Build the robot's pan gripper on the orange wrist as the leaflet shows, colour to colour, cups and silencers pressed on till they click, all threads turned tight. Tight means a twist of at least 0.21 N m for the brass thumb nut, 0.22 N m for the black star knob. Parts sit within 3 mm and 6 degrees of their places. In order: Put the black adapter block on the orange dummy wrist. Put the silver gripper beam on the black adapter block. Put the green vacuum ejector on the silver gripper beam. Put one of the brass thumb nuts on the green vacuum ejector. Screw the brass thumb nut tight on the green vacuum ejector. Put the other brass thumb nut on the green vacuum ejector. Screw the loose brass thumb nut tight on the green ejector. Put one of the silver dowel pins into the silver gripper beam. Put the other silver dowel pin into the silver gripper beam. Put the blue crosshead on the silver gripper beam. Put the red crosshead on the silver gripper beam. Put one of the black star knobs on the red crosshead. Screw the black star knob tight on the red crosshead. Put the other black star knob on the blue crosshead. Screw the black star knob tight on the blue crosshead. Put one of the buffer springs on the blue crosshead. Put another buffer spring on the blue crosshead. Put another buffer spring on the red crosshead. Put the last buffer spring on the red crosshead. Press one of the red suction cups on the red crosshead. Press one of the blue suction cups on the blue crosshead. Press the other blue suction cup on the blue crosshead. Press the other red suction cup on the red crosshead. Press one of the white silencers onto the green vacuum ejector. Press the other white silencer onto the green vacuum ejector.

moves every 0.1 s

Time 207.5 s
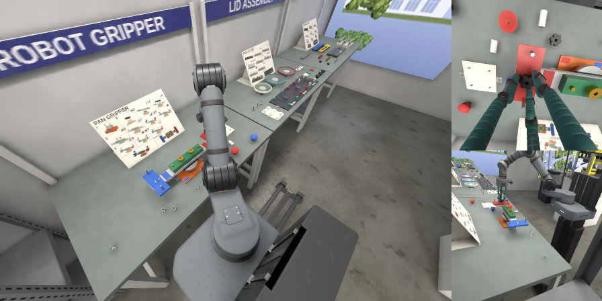C550 R480669413500600500515500401035e489562366

hold
hold
R500500500500514500500
R500500500500538500500
R500500500500554500500
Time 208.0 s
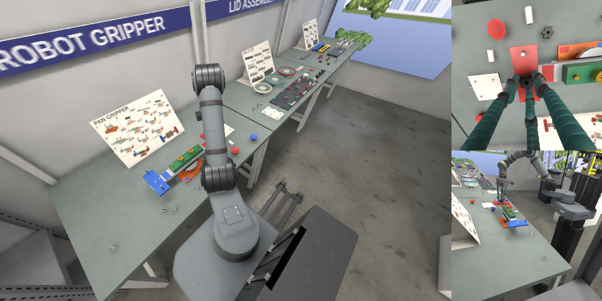C550 R480669413500600500478500402034e488562366

R500500500500558500500
R500500500500559500500
R500500500500559500500
R500500500500560500500
R500500500500559500500
